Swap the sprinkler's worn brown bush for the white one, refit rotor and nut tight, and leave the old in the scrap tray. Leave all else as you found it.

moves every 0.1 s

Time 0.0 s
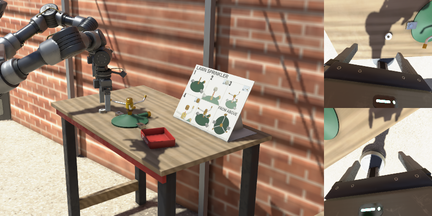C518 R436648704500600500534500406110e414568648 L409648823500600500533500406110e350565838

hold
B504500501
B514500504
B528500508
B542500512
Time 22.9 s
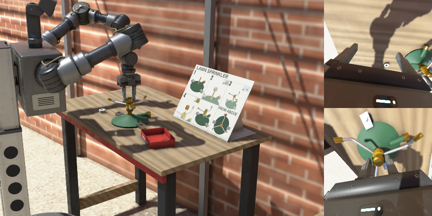C518 R457664776500600500594500535039e468574718 L448648857500600500544500410110e387565865

R500500500500532500500
R500500499
hold
hold
hold
R499499500500487500500
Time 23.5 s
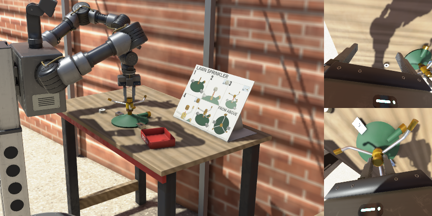C518 R457664775500600500598500518029e468573718 L448648857500600500544500410110e387565865

R499499500500463500500
R499499500500442500500e494489502
R499499500500432500500
R499499500500431500500
R499499500500431500500e492488502
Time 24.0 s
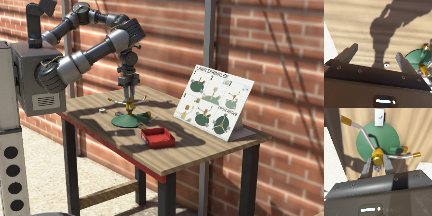C518 R457664775500600500552500585029e465569719 L448648857500600500543500410110e387565865

R499499500500430500500
R499499500500430500500
R499499500500430500500e492488503
R499499500500431500500
R499499500500430500500
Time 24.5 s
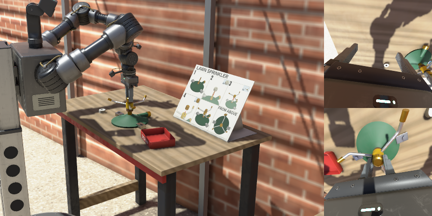C518 R457664775500600500446500584029e462563720 L448648857500600500543500410110e387565865

R499499500500431500500e490488504
R499499500500431500500
R499499500500431500500
R499499500500431500500
R499499500500431500500e495495502
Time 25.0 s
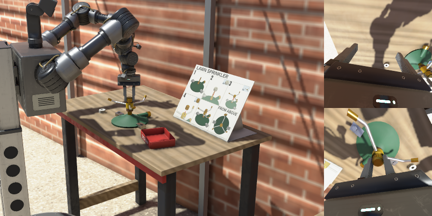C518 R457664775500600500401500487029e458559722 L448648857500600500544500410110e387565865

R499499500500431500500
R499499500500430500500e500500500
R499499500500430500500
R499499500500431500500
R499499500500431500500
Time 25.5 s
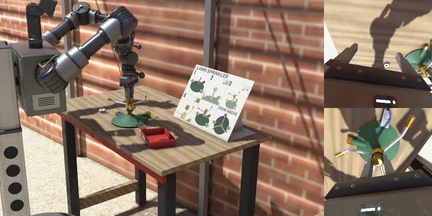C518 R457663775500600500469500405029e456557723 L448648857500600500544500410110e387565865

R499499500500431500500
R499499500500445500500
R499499500500469500500
R499499500500489500500
hold
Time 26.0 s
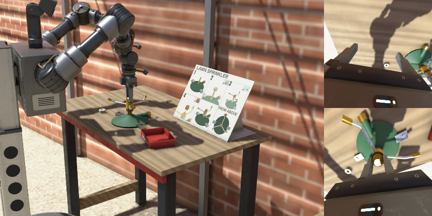C518 R457663775500600500540500408029e453555724 L448648857500600500544500410110e387565865

hold
R499499500500500500510
hold
hold
hold
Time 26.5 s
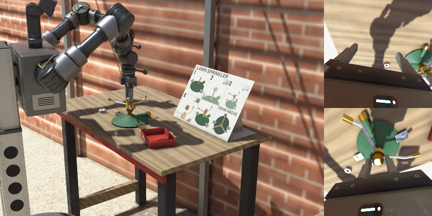C518 R457663775500600500540500409039e453555724 L448648857500600500544500410110e387565865

R500500499500505500500
R500500500500525500500
R500500500500548500500
R500500500500564500500
R500500499500568500500
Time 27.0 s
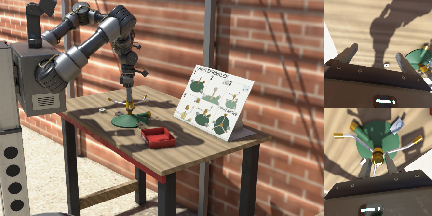C518 R457663775500600500502500400039e456557723 L448648857500600500544500410110e387565865

R500500499500570500500e510509495
R501500500500570500500
R500500500500569500500
R500500500500569500500
R500500500500568500500e507510497
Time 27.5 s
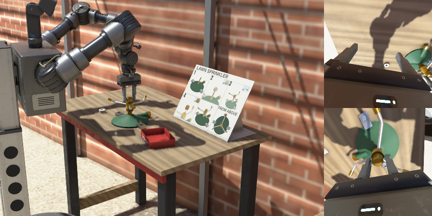C518 R457663775499600500406499465039e461562720 L448648857500600500544500410110e387565865

R500500500500569500500
R500500500500570499500
R499500500500569500500
R500500500500569500500e506510499
R500500500500569500500
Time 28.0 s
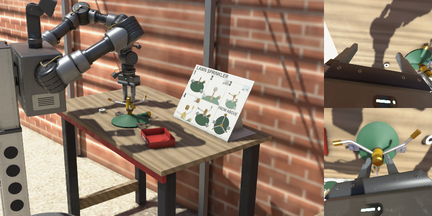C518 R457663775500600500428500569039e465568719 L448648857500600500544500410110e387565865

R500500500500569500500
R499500500500568500500
R500500499500569500500e506510499
R500500499499569500500
R500500500500570500500
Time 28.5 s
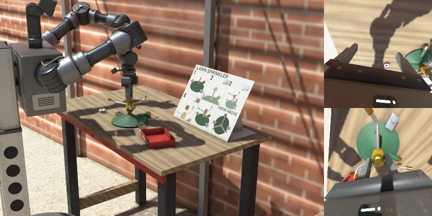C518 R457663775500600500531500595039e468572718 L448648857500600500544500410110e387565865

R500500500500569500500e502504500
R500500500500570500500e499498500
R500500500500565500461
R499500500500544500500
R500500500500521500500
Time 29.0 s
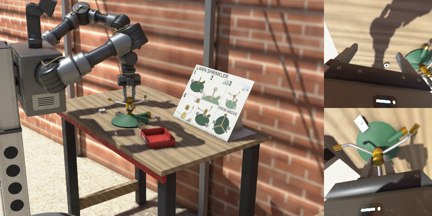C518 R457663775500600500598500522029e468574718 L448648857500600500544500410110e387565865

hold
R499500499500496501500
R499500499500475501500
R499499500500451500500e495490501
R499499500500435500500
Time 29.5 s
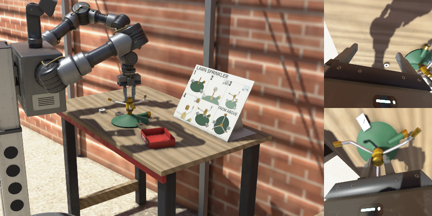C518 R457663775500600500589500545029e468573718 L448648857500600500544500410110e387565865

R499499500500432500500
R499499500500431500500e492487502
R499499500500430500500
R499498500500431500500
R499498500500431500500
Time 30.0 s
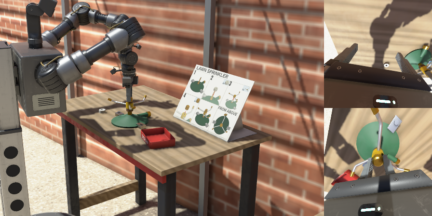C518 R457663775500600500499500600029e465568719 L448648857500600500543500410110e387565865

R499498500500431500500e491487503
R499498500500430500500
R499498500500430500500
R499498500500431500500
R499497500500431500500e489487504
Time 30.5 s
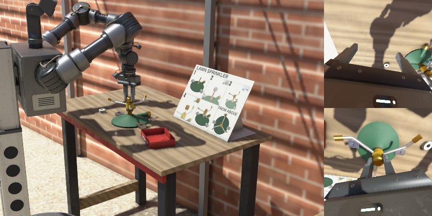C518 R457663775500600500409500542029e461563720 L448648857500600500543500410110e387565864

R499497500500431500500
R499497500500430500500
R499497500500431500500
R499497500500431500500
R499496500500432500500e496494501
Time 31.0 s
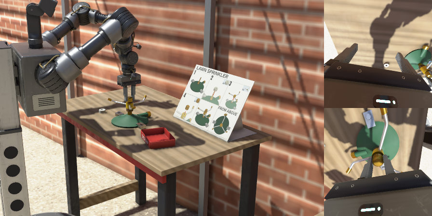C518 R457663775500600500417500445029e457558722 L448648857500600500544500410110e387565864

R499496500500432500500e497495500
R499496500501431500500e501499498
R499496500501430500500e497496499
R499496500500435500500
R499496500500456500500
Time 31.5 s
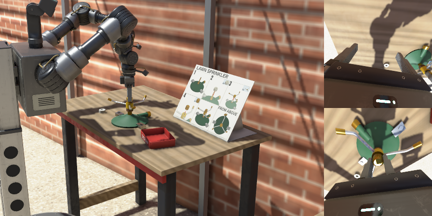C518 R457663775500600500523500403029e455556723 L448648857500600500544500410110e387565865

R499496500500480500500
hold
hold
R500491499500500500500 L501500489500503500496
R501480498500501500500 L501501477500507500489
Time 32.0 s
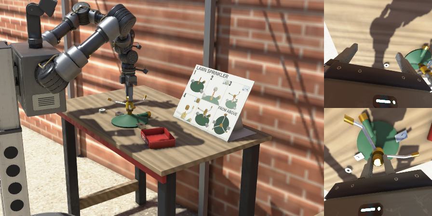C518 R457661775500600500540500408029e454555722 L448648856500600500543500410110e387565864

R510474491500505500500 L503501459500513500500
R521476481500511500500 L504501446500516500481
R536484470500519500500 L506502437500519500500e519494474
R546491462500524500500 L507503434500520500473
R551498457500527500500 L507503434500520500500
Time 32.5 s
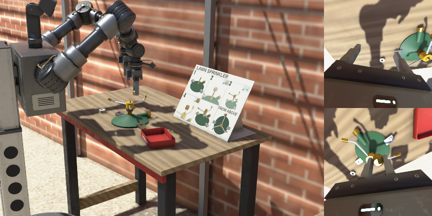C518 R466652768500600500524500403029e456551711 L450649835500600500521500402095e394563855

R552500456500528500500e522515460 L506502435500520500488
R553500456500529500500e523519460 L506502434500520500500
R553499456500529500500e522522462 L506502434499520500492
R553500455499529499500e518521467 L506503434499519500500
R552500456499528499500e516522472 L505503436499519500493
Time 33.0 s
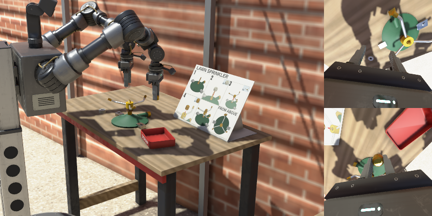C518 R491652747499600500478500402029e466559692 L453650804500600500489500401067e405563837

R553500456499528499500 L505504437500519500500
R553500456500528500500 L505505441500518500500
R552506457500528499500 L504509455500514500500
R548515461500526499500 L503512472500509500500e507506477
R540530469499521499500e516535496 L501509489
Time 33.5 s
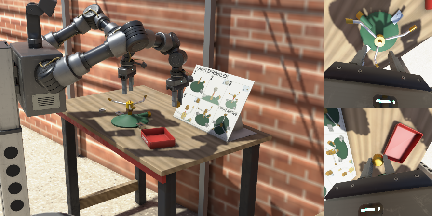C518 R516654727499600501437500422029e472569685 L455653777500600501462501407060e412565818

R529543478499516500500 L500504497499501500497
R518554486499510500500
R510557492500505499500
R504555498e511538496
R500549500e509536495
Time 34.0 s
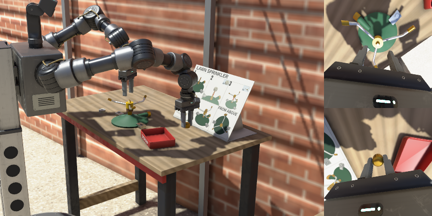C518 R527678718500600500423499437029e479587684 L456655775500600500460500408057e412565817

R499538501
R500528501
R500515501
R499507501500500500518
hold
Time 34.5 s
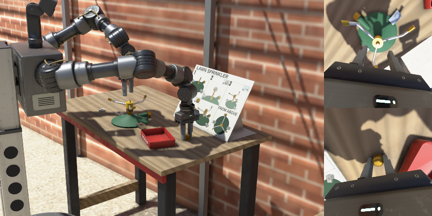C518 R527691718500600500423500437031e481596684 L456655776500600500460500408057e412565817

hold
R500500500
hold
hold
R500491500 L500509501
R500480500500500500504 L501519501
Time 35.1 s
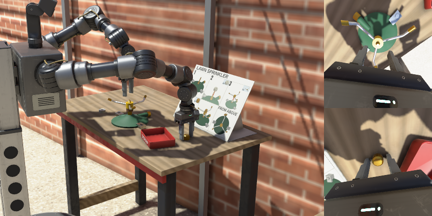C518 R527689718500600500423500437047e481596684 L456657776500600500460500408057e412566817

R500466500 L501526501
R499458500500500500507 L501527500500500500497
R500453500 L500524500
R499454500 L499519500
R500462500 L499511500
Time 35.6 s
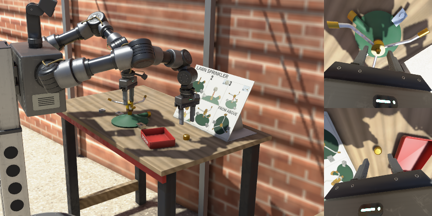C518 R527670718500600500423500437054e478584683 L456668776500600500460500408054e416574818

R500472501 L500505500
R500485500
hold
hold
L500500500500500500460
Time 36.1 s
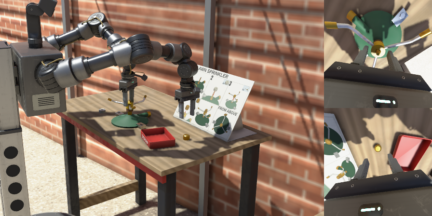C518 R527664718500600500423500437054e476580684 L456668776500600500460500408054e416574818

L499500501500500500460
L499500501500500500460
L499499500500501500462
hold
hold
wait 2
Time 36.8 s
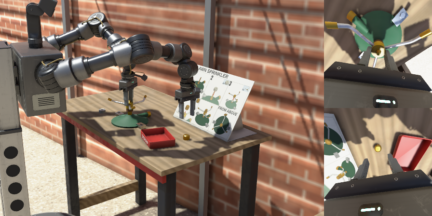C518 R527664718500600500423500437054e476580684 L456668776500600500460500408037e416574818

L499490500
R499498501 L499481500e493485498
R497488502 L499472500
R493478505 L499469500
R481470515 L499467500
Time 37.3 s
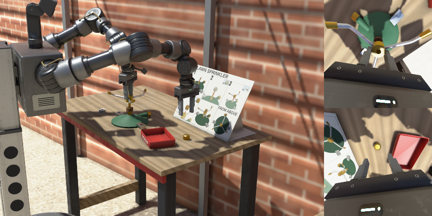C518 R526659719500600500423500437054e476578684 L456658776500600500460500408037e414568817

R468470527500500500503 L500467503
R456478537e491478501 L500474515
R451489541e491480505 L500482531
R448497543e493485510 L500494548
R448501544 L500503558
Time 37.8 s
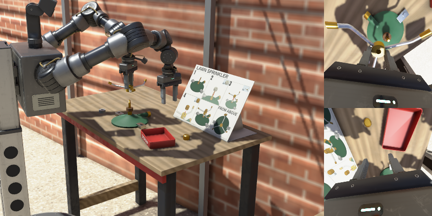C518 R504652736500600500423500437057e472569685 L456649788500600500460500408037e409562824

R448502544 L500509562
R448502544 L500511564e487503540
R448501543 L500511563e486503537
R447501543 L499511563e486504535
R447501543 L499512563e487507534
